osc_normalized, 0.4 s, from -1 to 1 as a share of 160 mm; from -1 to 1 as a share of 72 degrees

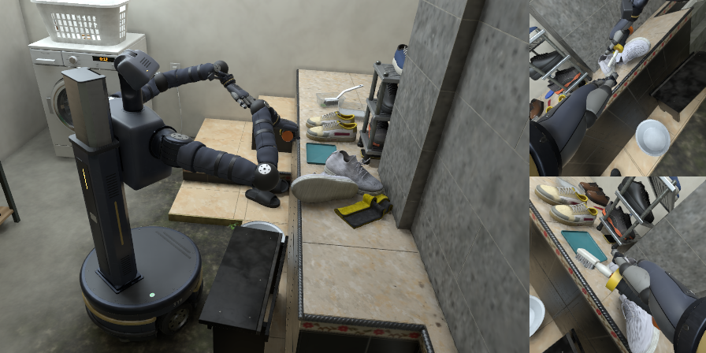R 517 -375 832, 17 -12 -98, 89 -41 21, 0, tips 65 96 78, 21 42 88, 5 38 83, -11 38 76, -29 41 67. L 538 -64 856, -10 -17 -98, -24 96 -14, 28, tips 55 -104 75, 26 -140 101, 4 -154 102, -18 -145 98, -40 -123 85. Base. Camera -656 -1237 1564, 65 54 -53, 67 -74 6

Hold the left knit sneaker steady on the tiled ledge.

[0.000, 0.000, 0.000, 0.000, 0.000, 0.000, 1.00, 0.000, 0.000, 0.000, 0.000, 0.000, 0.000, 0.000, 0.000, 0.000, 0.000, 0.000, 0.000, 0.000, 0.000, 0.000, 0.000, 0.000, 0.000, 0.000, 0.000, 0.000, 0.41, 0.000, 0.000, 0.000, -0.001, 0.012, 0.012, 0.000, 0.000, 0.000, 0.000, 0.000, 0.000, 0.000, 0.000, 0.000, -0.109, 0.002, -0.036]
